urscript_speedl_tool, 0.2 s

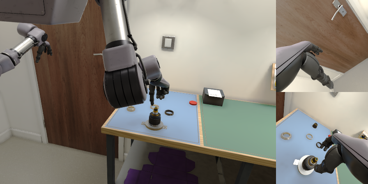R 106 396 826, 3 100 1, 52 -3 86, 59, tips 14 9 124, 24 84 125, 5 84 125, -11 40 66, -27 38 59. L -558 292 1137, -25 94 24, -23 18 -96, 96, tips 15 12 123, 26 -105 124, 5 -106 125, -16 -106 122, -40 -102 103. Base. Camera 544, 2 40 92, 100 -5 0

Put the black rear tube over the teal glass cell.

speedl(in_tool([-0.002, 0.001, -0.015, 0.07, 0.10, -0.04]), a=5) # right
rq_move(96) # right
set_thumb([0.000, 0.000, 0.000]) # right
set_index([0.000, 0.000, 0.000]) # right
set_middle([0.000, 0.000, 0.000]) # right
set_ring([0.000, 0.000, 0.000]) # right
set_little([0.000, 0.000, 0.000]) # right
speedl(in_tool([0.000, 0.000, 0.000, 0.00, 0.00, 0.00]), a=5) # left
rq_move(0) # left
set_thumb([0.000, 0.000, 0.000]) # left
set_index([0.000, 0.000, 0.000]) # left
set_middle([0.000, 0.000, 0.000]) # left
set_ring([0.000, 0.000, 0.000]) # left
set_little([0.000, 0.000, 0.000]) # left
set_base([0.000, 0.000, 0.00])
